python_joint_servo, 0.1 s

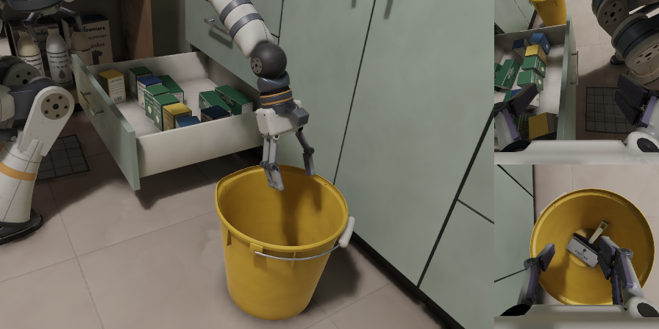R joints 150 22 -56 81 -110 30 14, 395 -675 326, -2 -42 -91, -95 28 -11, 73. L joints 170 -3 -36 130 71 -78 -26, 339 186 398, -9 -76 -65, -96 24 -14, 120. Torso joints 22. Camera -205 -1077 818, 62 55 -55, 69 -72 7
right.servo_j([2.618, 0.392, -0.973, 1.416, -1.926, 0.521, 0.242])
right.gripper.move(0.073)
left.servo_j([2.961, -0.047, -0.625, 2.274, 1.232, -1.357, -0.459])
left.gripper.move(0.120)
torso.move(0.022)

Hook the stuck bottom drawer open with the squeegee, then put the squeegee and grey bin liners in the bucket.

right.servo_j([2.693, 0.349, -1.066, 1.454, -1.977, 0.600, 0.266])
left.servo_j([2.958, -0.045, -0.623, 2.272, 1.234, -1.356, -0.460])
torso.move(0.024)
